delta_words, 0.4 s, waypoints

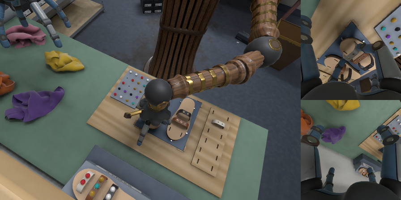R -381 393 442, -3 96 -28, 80 -14 -58, 195, tips 0 -110 179, 109 0 179, 0 109 179, -109 0 179. L 52 650 210, 3 100 6, -89 0 46, 57, tips 0 39 179, 136 0 165, 0 -38 179, -138 0 164. Camera 743, 5 91 42, 100 -6 0

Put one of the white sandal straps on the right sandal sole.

R right 0 ccw 1t500500500m500500500 L right 1 down 3 tipaway 0 close 15t500499500i500500500m500504499r500500500
